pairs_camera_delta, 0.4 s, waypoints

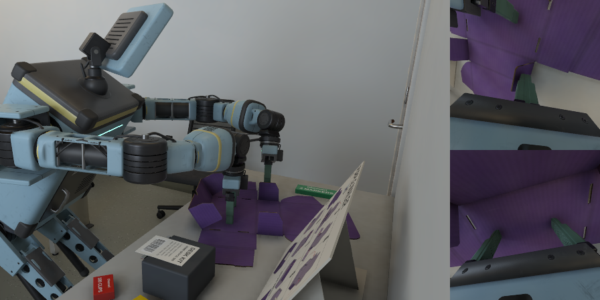R 19 182 1111, -3 96 29, 10 -29 95, 104. L 137 110 1212, -7 99 -9, 6 10 99, 0. Base. Camera 510, 4 -96 -29

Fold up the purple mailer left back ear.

R: position x=+0 y=+8 z=+2 rotation rx=+0.4 ry=-0.3 rz=+0.1 | L: position x=-6 y=+43 z=-23 rotation rx=-12.4 ry=-0.8 rz=+1.0 grip=+1 | base forward=+0 left=+0 turn_left=+0.0
